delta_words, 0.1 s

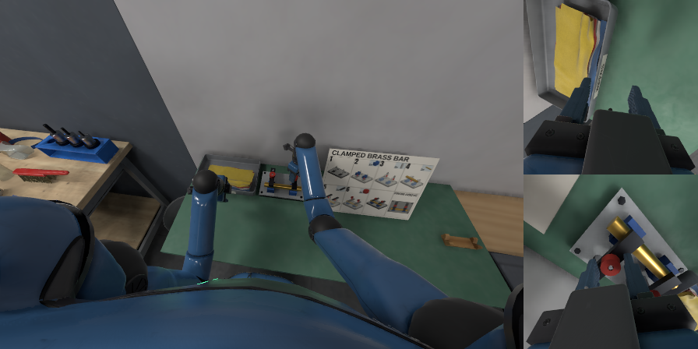R 161 690 481, 0 100 0, -69 0 -72, 39. L -155 648 370, 5 93 37, -6 37 -93, 58. Base. Head 9 54. Camera 1621, 0 81 58, 100 0 0

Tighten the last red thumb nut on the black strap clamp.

R right 0 ccw 24 L right 0 B500500500
